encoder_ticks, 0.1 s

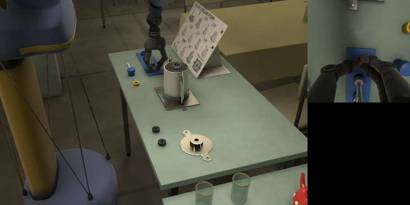R joints 89 7 -119 111 -63 -11 3, 546 96 30, 0 0 -100, -99 -14 0, 5, tips 0 -13 176, 15 14 178, -15 14 178. Torso joints 784. Base. Camera 336 -1520 876, 10 83 -55, 99 -14 -3
3065,2130,698,3311,1331,1927,2088,5,0,-13,176,15,14,178,-15,14,178,784,0,0,2048

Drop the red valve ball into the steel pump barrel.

3066,2131,698,3311,1331,1928,2088,0,0,-8,174,15,9,176,-15,9,176,784,0,0,2048
